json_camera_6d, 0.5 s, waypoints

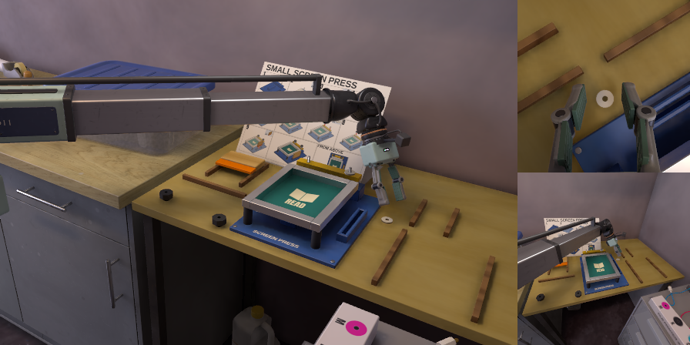R 314 58 1192, 25 97 -7, -87 19 -46, 40. Base. Camera 644, 4 -89 -45
{"arm": {"position": [0.314, 0.058, 1.192], "rotation": [0.431, -0.177, -0.885, -0.866, 0.193, -0.461], "gripper": 0.040}, "base": [0.000, 0.000, 0.000]}

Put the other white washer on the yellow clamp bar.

{"arm": {"position": [0.311, 0.101, 1.214], "rotation": [0.431, -0.177, -0.885, -0.866, 0.193, -0.461], "gripper": 0.040}, "base": [0.000, 0.000, 0.000]}
